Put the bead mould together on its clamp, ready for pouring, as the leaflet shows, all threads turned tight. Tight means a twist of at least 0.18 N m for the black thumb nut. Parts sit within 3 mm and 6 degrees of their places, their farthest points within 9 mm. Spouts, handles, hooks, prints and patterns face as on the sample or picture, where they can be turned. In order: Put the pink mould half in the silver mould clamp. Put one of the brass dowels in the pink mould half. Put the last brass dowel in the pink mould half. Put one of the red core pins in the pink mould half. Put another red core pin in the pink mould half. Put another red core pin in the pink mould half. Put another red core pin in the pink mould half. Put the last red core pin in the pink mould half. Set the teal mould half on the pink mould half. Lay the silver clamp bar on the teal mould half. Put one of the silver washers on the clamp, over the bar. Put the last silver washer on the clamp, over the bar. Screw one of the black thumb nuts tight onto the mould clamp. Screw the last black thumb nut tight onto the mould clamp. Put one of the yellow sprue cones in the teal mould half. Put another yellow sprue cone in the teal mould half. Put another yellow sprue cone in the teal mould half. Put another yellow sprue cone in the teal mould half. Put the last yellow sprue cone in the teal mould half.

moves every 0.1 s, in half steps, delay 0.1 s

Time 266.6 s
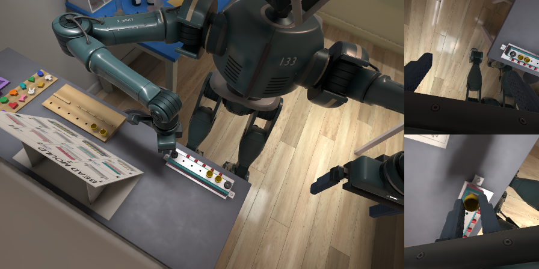C560 R498665328498600500486500599022e436604369 L584605278500600499406500534110e650574305

R602498459
R597500460
R588506464499502497500
R558518476
R529526488
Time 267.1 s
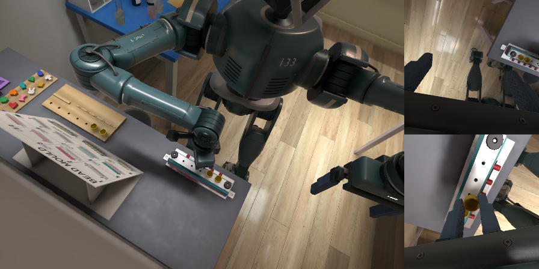C560 R521666319499600500488500599022e452604348 L584605278500600499406500534110e650575305

R508518495500500500500
hold
hold
hold
R499508502
R497516501499500502500
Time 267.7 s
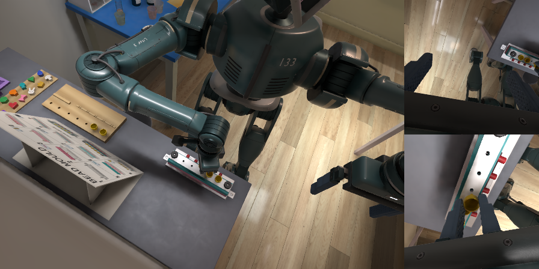C560 R522668319499600500488500599022e453606347 L584605278500600499406500534110e650575305

R498518499
R500516500
R500510500
hold
hold
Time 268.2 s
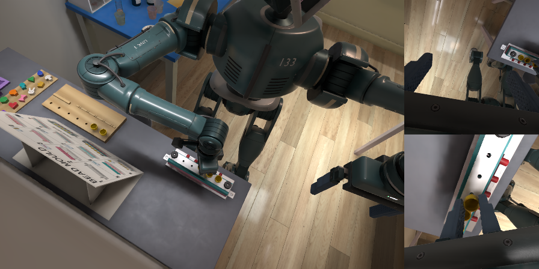C560 R521672319498600500488500599022e453608346 L584605278500600499406500534110e650575305

R500504500
R500508500
R500514500
R500516500
R500516500500502500500
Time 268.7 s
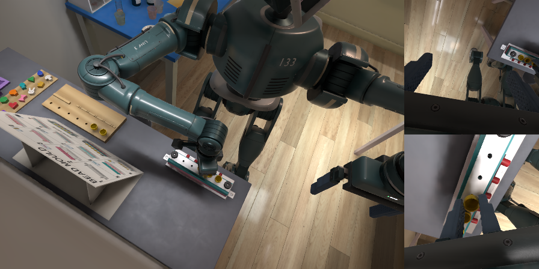C560 R521675319498600500488500599022e453609346 L584605278500600499406500534110e650575305

R501514498
R500510500
hold
hold
R500502500500500500510
hold
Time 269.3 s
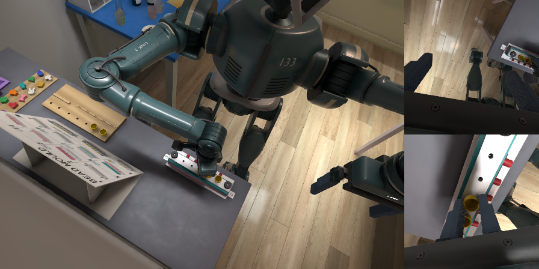C560 R522676319498600499489500599022e453610346 L584605278500600499406500534110e650575305

hold
hold
hold
hold
R496484502
R488468504
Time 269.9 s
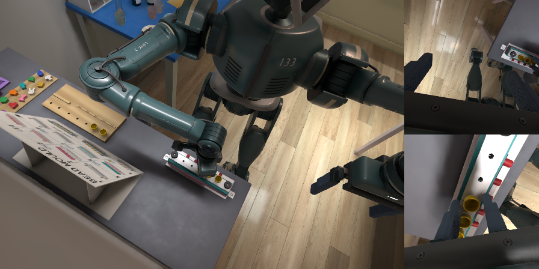C560 R521676319498600499489500599032e453610346 L584605278500600500406500534110e650575305

R460466515500498500500
R431476527500498500503
R410488537500498500500e431486582
R400496541500498500500e432490594
R398500541500496500500e438494603
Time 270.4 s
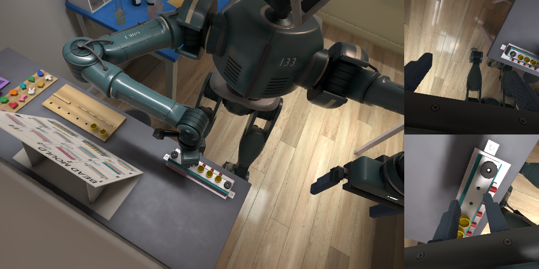C560 R504670326498600499487501599035e439606363 L584604278500600499406500534110e650574305

R399502542
R399500542502498501500
R398500541502498501500
R399500539500496500500
R398500541
